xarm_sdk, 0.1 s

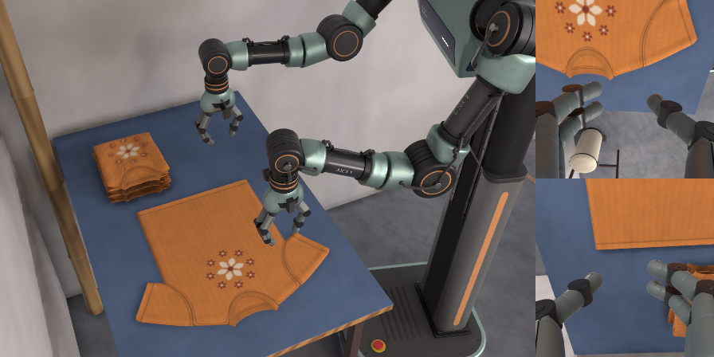R 613 -113 213, 0 0 -100, 96 29 0, 45, tips 0 -32 146, 12 31 146, -12 31 146. L 500 249 213, 0 0 -100, -95 -30 0, 45, tips 0 32 145, 12 -30 147, -12 -30 147. Base. Camera 647 1122 1201, -9 -72 -68, -99 13 0
right.set_servo_cartesian([612.7, -112.6, 213.2, -179.9, -0.3, 107.1])
right.set_gripper_position(305)
right.move_thumb(0.0, -31.8, 145.6)
right.move_index(11.5, 30.5, 146.2)
right.move_middle(-11.5, 30.5, 146.2)
left.set_servo_cartesian([500.1, 249.4, 213.0, 179.8, -0.2, -72.7])
left.set_gripper_position(305)
left.move_thumb(0.0, 31.9, 145.3)
left.move_index(11.5, -30.5, 146.7)
left.move_middle(-11.5, -30.5, 146.7)
base.move(0.0, 0.0, 0.0)

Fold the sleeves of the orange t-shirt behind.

right.set_servo_cartesian([612.9, -113.0, 203.1, -179.9, -0.3, 107.1])
right.set_gripper_position(308)
right.move_thumb(0.0, -32.5, 145.3)
right.move_index(11.5, 30.9, 146.3)
right.move_middle(-11.5, 30.9, 146.3)
left.set_servo_cartesian([500.1, 249.0, 203.0, 179.8, -0.2, -72.7])
left.set_gripper_position(308)
left.move_thumb(0.0, 32.2, 145.4)
left.move_index(11.5, -30.6, 146.6)
left.move_middle(-11.5, -30.6, 146.6)
